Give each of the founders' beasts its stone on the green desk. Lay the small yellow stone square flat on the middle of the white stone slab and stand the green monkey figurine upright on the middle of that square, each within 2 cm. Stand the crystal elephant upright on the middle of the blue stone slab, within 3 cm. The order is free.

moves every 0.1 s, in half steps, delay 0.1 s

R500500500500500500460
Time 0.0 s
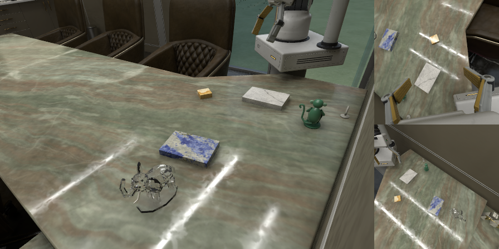C535 R560560472462592489490507599144

R488504507502502503460
R468512514509504508460
R439520525515506516500
R413526534521508524468
R394530539523508530500
R385532536522506533500
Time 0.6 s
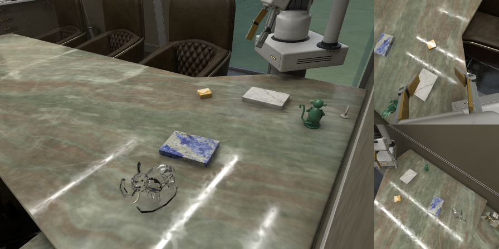C535 R550563476454589498493499600103

R383532527519502536500
R386532518513498535500
R394536504509494533500
R401542491504490529500
R413550480499486526500
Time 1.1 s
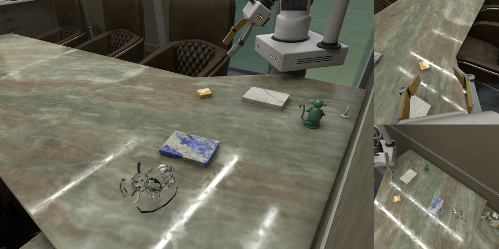C535 R528570480436577508495486599100

R425558469494484519500
R440566463490480513500
R454574455486478508500
R469578455482478503500
R483576458480480497500
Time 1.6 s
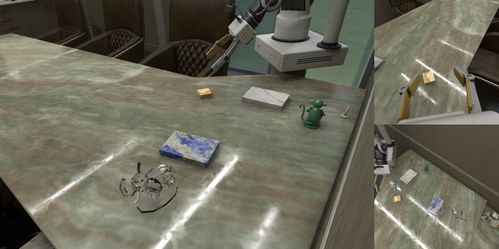C535 R514582474428569497485490598100

R495562464484484495500
R503546473488488494500
R504528482492492496500
hold
R500506497
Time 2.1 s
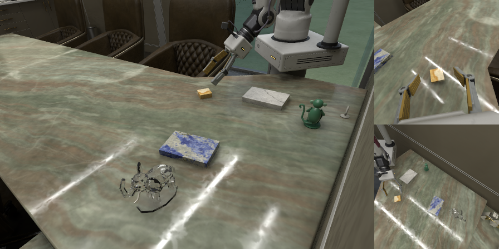C535 R513593468431570484476499597100

hold
hold
R500502500
R492514499
R485528496
R475544493
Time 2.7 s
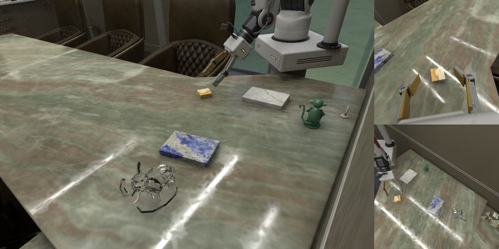C535 R513594468431570483476500597100

R471554491
R470554493500498500500
R472548493500498500460
R480536497500498500460
R486526495500500500460
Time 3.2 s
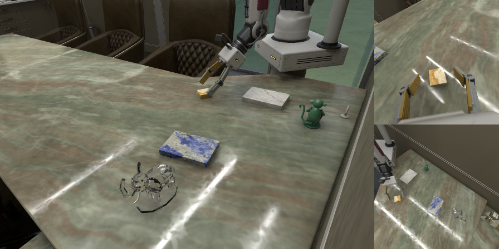C535 R507604466431571483475500597100

hold
hold
R500502500500500500460
R500500500500500500460
R500500500500500500460
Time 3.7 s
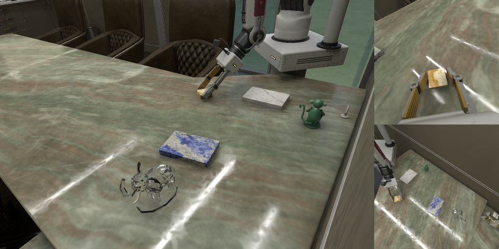C535 R506606466431570483475500597060

R500500500500500500460
R500500500500500500460
R500500500500500500490
R500500500500500500490
R500500500500500500490
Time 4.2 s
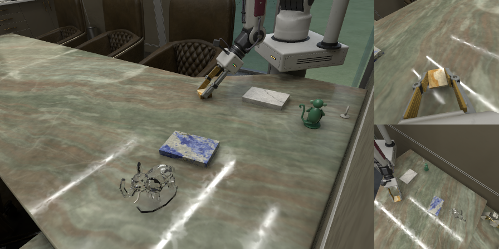C535 R506606466431571483475500597049

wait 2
R500488500
R504474499
R520460493
R540454487500502500500
R569458479500504500500
R593464471
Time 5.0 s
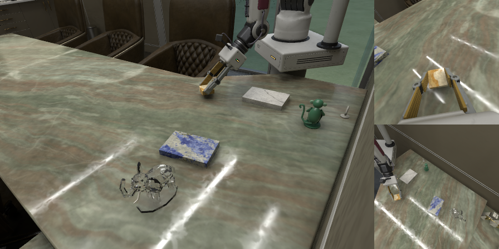C535 R511600464431571483476500597049

R613472464500506500500
R624478463500506500500
R631480462500506500500
R634482463500506500500
R636482461500506500500
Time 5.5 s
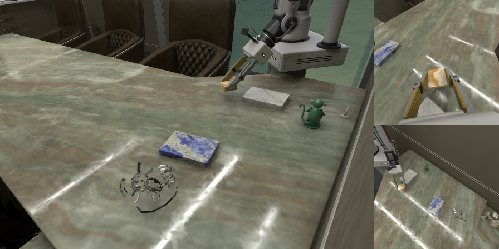C535 R535595457430570486480500598049

R633484461500506500500
R625490464500506497500
R613496468
R591502475500504497500
R567508483
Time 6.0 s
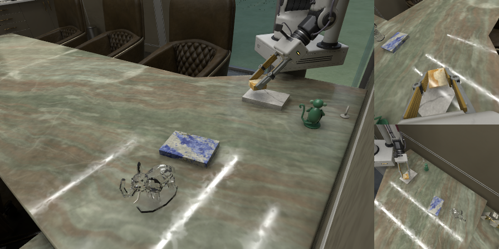C535 R559593450430570488483500599049

R540514490
R518514494
R506510498
hold
hold
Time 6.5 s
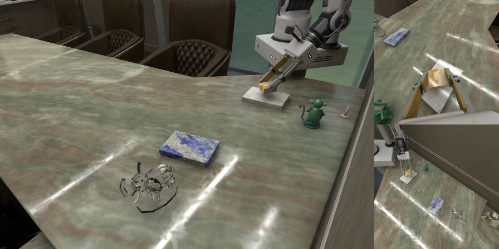C535 R564595449430571489484500599049

R500500500
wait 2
R500508500
R498518501
R498526501
R498530501
R498528501
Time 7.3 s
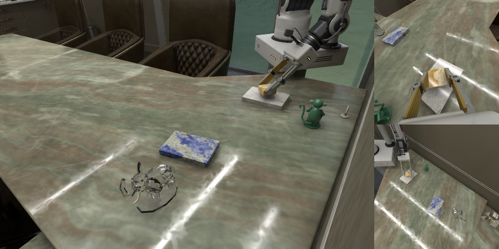C535 R564598449430571489484500599049

R500524503500500500540
R500514500500500500540
R500506500500500500540
R502502499500500500540
R501502502500500500533
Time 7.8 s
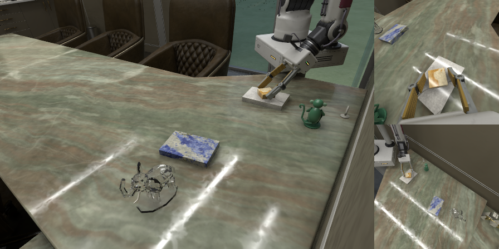C535 R564601449430571489484500599090

hold
R500500500
hold
hold
R500500500
hold
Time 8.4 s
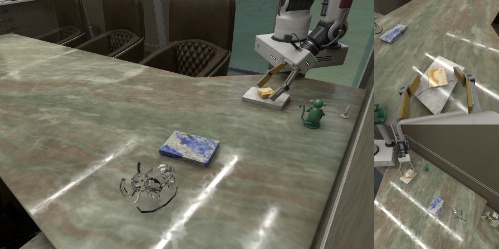C535 R564601449430571489484500599100

hold
R510490503
R520478503
R533462501
R536452495500498500500
R524450479498496501500
R502456459498492501494
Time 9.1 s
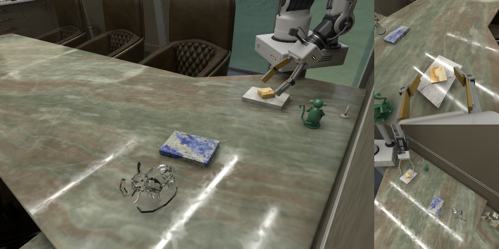C535 R569595449430570488483500599100

R467468432497488502500
R437480415498484504500
R415488399498482504500
R404494392498480507500
R399496388496480505500
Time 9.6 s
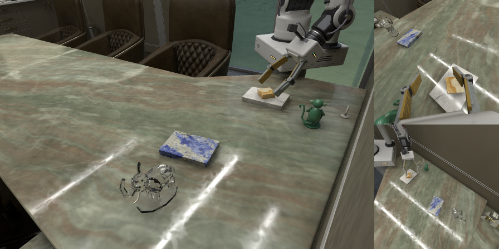C535 R558590433430569481474500597094

R398496389495480506500
R398494389495478506500
R398496389495478506500
R399496388496478505500
R399496388496480505500
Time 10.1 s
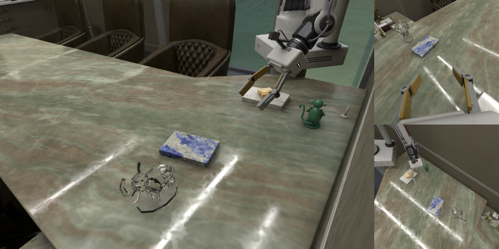C535 R538590411431566470461501592094

R399494388496480505500
R399496388495478506500
R398496389495478506500
R398496389498478507500
R398496389498480507500
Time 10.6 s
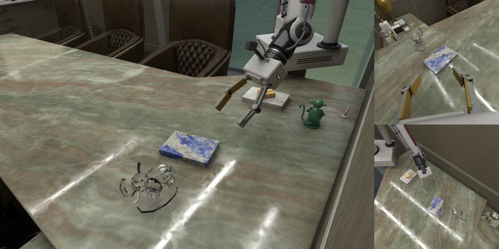C535 R518589389434563460449501586094

R399496388496480505500
R400498390496480505500
R402498391496478505500
R405498396496480505500
R413496403496480505500
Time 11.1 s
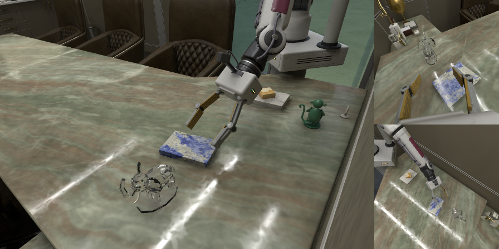C535 R498588368437560451438500578094

R426496418496484505500
R443496433495486504500
R463496453495490504500
R476498468
hold
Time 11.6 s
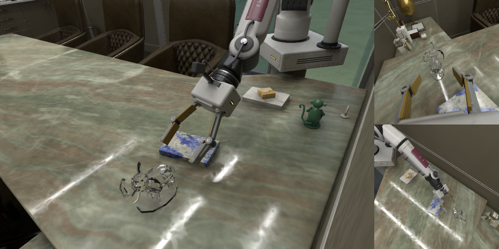C535 R487587355440558444432500573094

hold
hold
hold
hold
R492506493
R484514485
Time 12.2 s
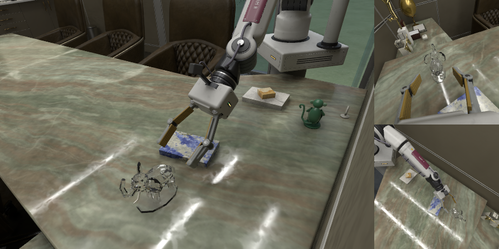C535 R486587354440557444431500573094

R474522475
R467530469
R465530466
R464532465
R468530467
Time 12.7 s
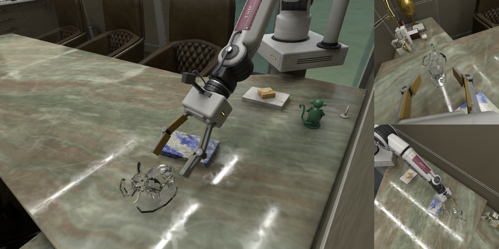C535 R481592350440558444431500573094

R470528470500500500460
R478522477500498500460
R485516484500498500460
R493510490
hold
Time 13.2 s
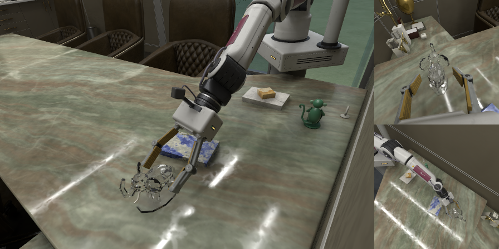C535 R476597345441558444431500572087

R499502498500500500460
R499502498500500500460
R499500498500500500460
R500500500500500500460
R500500500500500500490
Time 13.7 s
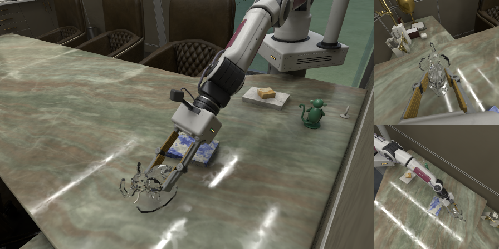C535 R476597344441558444431500572046

R500500500500500500490
R500500500498500501490
hold
hold
R500500500500500500500
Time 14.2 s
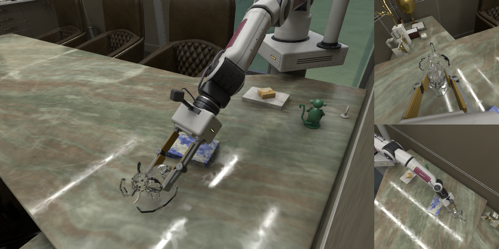C535 R476597344441557443431500572046

hold
hold
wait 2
R497486500
R495470504500498503500
R485452514501492504500
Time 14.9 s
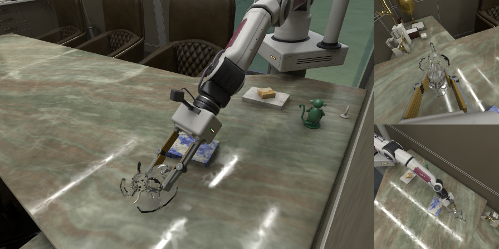C535 R476597344441558444431500572046

R477440527502486509500
R474446549504478509500
R481456564504472509500
R490466577503468508500
R507476587504464505500
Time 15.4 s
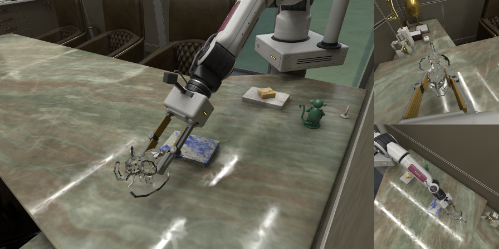C535 R472588352445556438423495563046

R523480595502462503500
R545486604502462499500
R564486609502460496500
R580490610501462492500
R588492604500464490500
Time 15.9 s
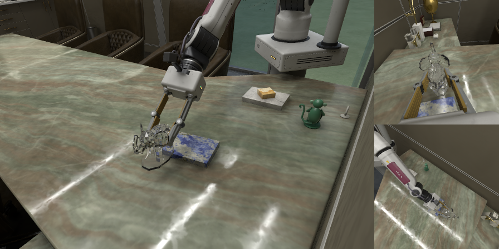C535 R478584371462556426409493541046

R581500589499470488500
R567506570497478490500
R546510545500486493500
R525512524499492496500
R510510507
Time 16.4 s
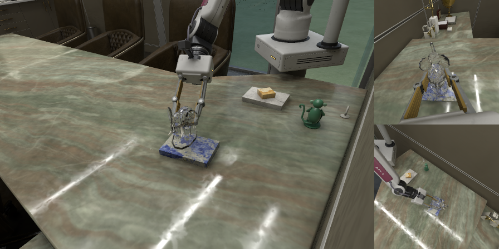C535 R492585386479557421403500525046

hold
R500502500
hold
hold
R500506500
R500516503
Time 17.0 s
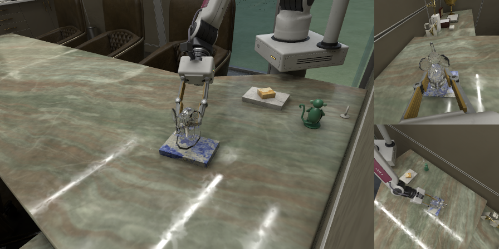C535 R493586387480558421403500524046

R500526503
R500530503
R501528502
R500522500500500500540
R500514500500500500540
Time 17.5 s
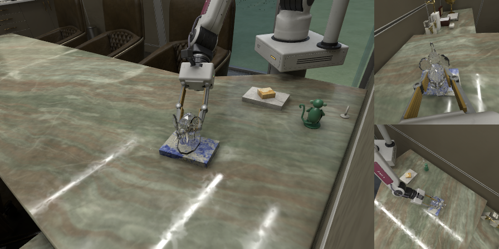C535 R493592387480558421403500524046

R500506500500500500540
R500502500498500501540
R501502502500500500537
hold
hold
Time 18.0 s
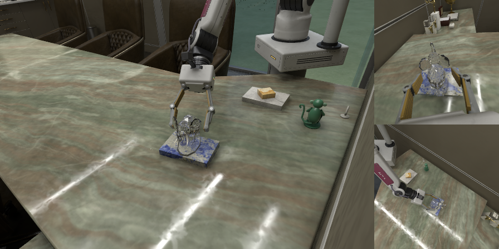C535 R493592387480557421403500524089

hold
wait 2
R503494510
R505484524
R509470543
R517460557500498500497
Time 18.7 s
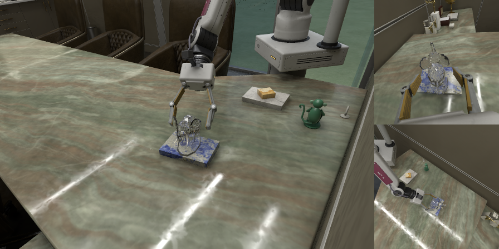C535 R493591390480558421403500524094

R535456564500492500500
R553462565501484502500
R576474556503474500500
R595486544503464500500
R612498534504456499500
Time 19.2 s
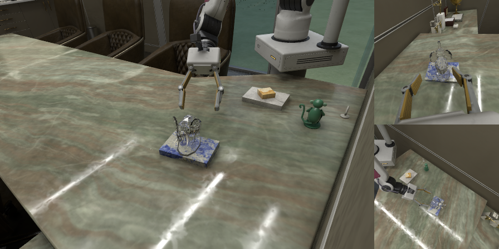C535 R504584402488558419401499513091

R621506529504452499500
R626510526504450499500
R628510525504448499500
R630512523506448501500
R628512525504446502500
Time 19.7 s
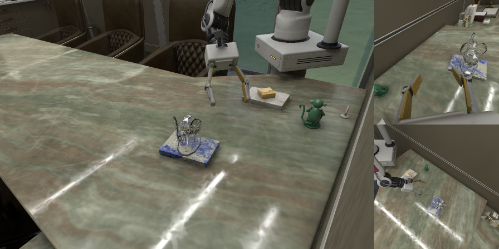C535 R528585407514560422402498481091

R628512525503446500500
R628510525504446499500
R629510526504448499500
R626510526506448501500
R625510527504450499500
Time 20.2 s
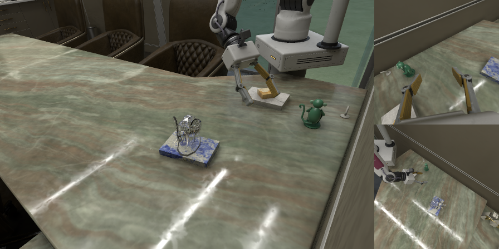C535 R553587412540562433415498448091

R618510524504452499500
R605508524503456500500
R590506520503462500500
R566506515503472500500
R546504511502480499500
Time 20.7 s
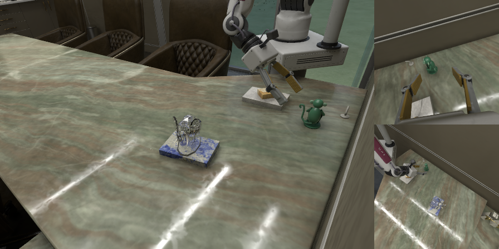C535 R574588416557564448433499426091

R525502507
hold
hold
hold
hold
R508510491500504500500
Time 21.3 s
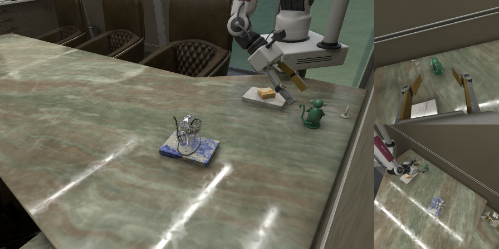C535 R577589417559564451437500423091

R520522483500506500500
R535536474500508500500
R542546466500508500500
R547550463
R546552461500504500500
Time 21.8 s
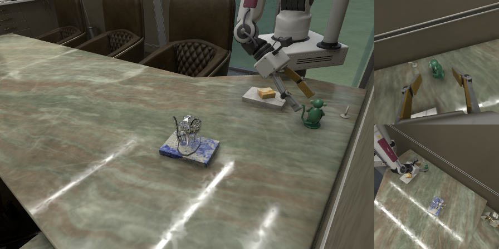C535 R583595412557564449433500425091

R541546465
R533538471500502500460
R523528478500502500460
R518518487500502500460
R510510493
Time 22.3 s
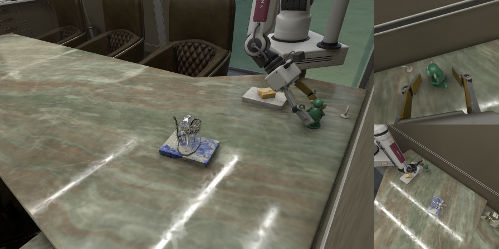C535 R589603406557564448432500426091

hold
R502502499500500500460
R500500500500500500460
R500500500500500500460
R500500500500500500460
